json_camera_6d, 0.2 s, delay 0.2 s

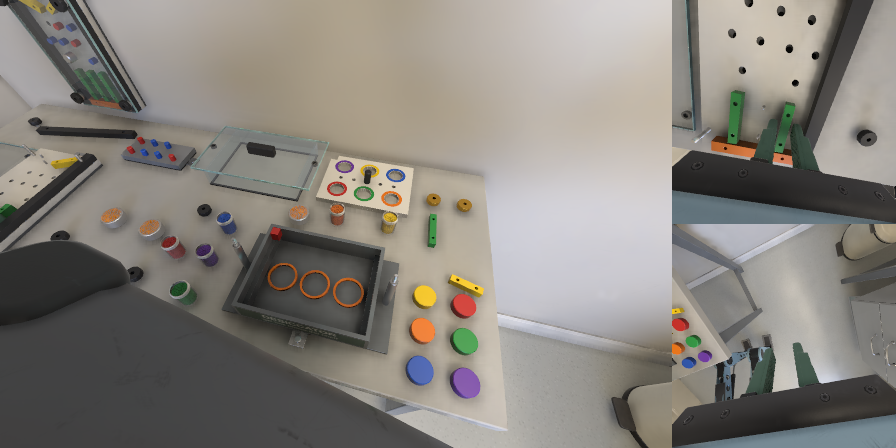R 428 156 192, 0 59 80, 91 32 -24, 26. L -632 -13 500, 0 59 81, 97 20 -15, 20. Base. Camera 429, 0 -60 -80
{"right": {"position": [0.428, 0.156, 0.192], "rotation": [0.404, -0.736, 0.543, 0.915, 0.323, -0.241], "gripper": 0.026}, "left": {"position": [-0.632, -0.013, 0.500], "rotation": [0.247, -0.780, 0.574, 0.969, 0.199, -0.146], "gripper": 0.020}, "base": [0.000, 0.000, 0.000]}

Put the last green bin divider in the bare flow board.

{"right": {"position": [0.429, 0.156, 0.192], "rotation": [0.404, -0.736, 0.543, 0.915, 0.323, -0.241], "gripper": 0.026}, "left": {"position": [-0.599, -0.043, 0.460], "rotation": [0.247, -0.782, 0.573, 0.969, 0.198, -0.146], "gripper": 0.020}, "base": [0.000, 0.000, 0.000]}
